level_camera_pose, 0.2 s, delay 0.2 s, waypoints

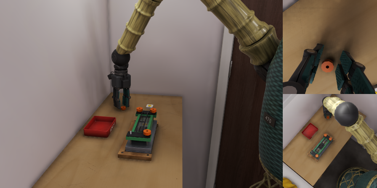R -94 454 1133, 0 100 -1, 84 1 55, 36. Camera 1364, 0 34 94, 100 -1 0
R476613533500600499584501555036

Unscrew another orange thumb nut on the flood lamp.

R483603525500600499578501562036
